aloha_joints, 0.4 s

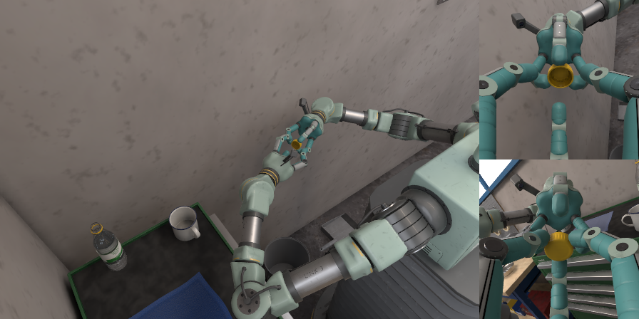R joints 56 9 -57 70 -57 79 -137, 464 150 213, -42 89 17, 39 35 -85, 25, tips 0 -20 146, 17 10 146, -19 11 146. L joints 23 68 -24 125 129 -36 54, 450 181 218, 43 -89 -17, -90 -43 0, 50, tips 0 33 147, 29 -17 147, -29 -17 146. Torso joints 471. Camera -119 718 1041, 57 -34 -75, -56 -83 -4
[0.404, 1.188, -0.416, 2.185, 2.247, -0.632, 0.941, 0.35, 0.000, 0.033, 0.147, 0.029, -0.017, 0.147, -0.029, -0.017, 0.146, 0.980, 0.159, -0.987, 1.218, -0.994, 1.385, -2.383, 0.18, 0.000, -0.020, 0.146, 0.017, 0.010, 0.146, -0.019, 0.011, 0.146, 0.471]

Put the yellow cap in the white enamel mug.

[0.499, 1.133, -0.513, 2.185, 2.126, -0.619, 1.035, 0.35, 0.000, 0.033, 0.147, 0.028, -0.017, 0.147, -0.029, -0.017, 0.147, 0.979, 0.159, -0.987, 1.220, -0.994, 1.383, -2.381, 0.07, -0.002, -0.003, 0.138, -0.001, 0.000, 0.136, 0.004, -0.003, 0.132, 0.471]
